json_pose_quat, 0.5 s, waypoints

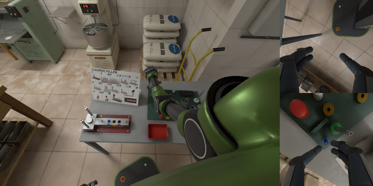R 642 -444 880, -6 13 -99, -41 90 14, 22, tips 0 -20 145, 12 19 147, -12 19 147. L 139 216 898, 27 -2 -96, -96 7 -27, 70, tips 0 44 145, 12 -43 147, -12 -43 147. Base. Head -28 54. Camera 96 -35 1736, 51 -27 -81, -47 -88 0
{"right": {"position": [0.642, -0.444, 0.880], "rotation": [0.015, 0.212, -0.975, -0.068], "gripper": 0.022, "thumb": [0.000, -0.020, 0.145], "index": [0.012, 0.019, 0.147], "middle": [-0.012, 0.019, 0.147]}, "left": {"position": [0.139, 0.216, 0.898], "rotation": [0.094, -0.673, 0.727, -0.101], "gripper": 0.070, "thumb": [0.000, 0.044, 0.145], "index": [0.012, -0.043, 0.147], "middle": [-0.012, -0.043, 0.147]}, "base": [0.000, 0.000, 0.000], "head": [-0.487, 0.949]}

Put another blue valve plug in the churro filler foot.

{"right": {"position": [0.642, -0.443, 0.861], "rotation": [0.014, 0.183, -0.981, -0.070], "index": [0.012, 0.020, 0.147]}, "left": {"rotation": [0.093, -0.673, 0.727, -0.101]}}
